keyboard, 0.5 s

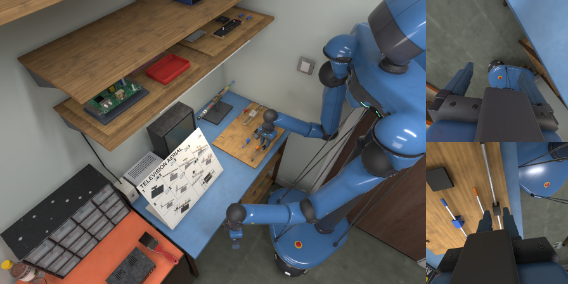R 251 1138 905, 0 100 0, 76 0 -65, 25. L 46 1120 384, 0 100 0, -4 0 100, 94. Base. Camera 1196, -3 77 63, 100 4 0

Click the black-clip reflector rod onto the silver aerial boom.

R> a1 f21 e1
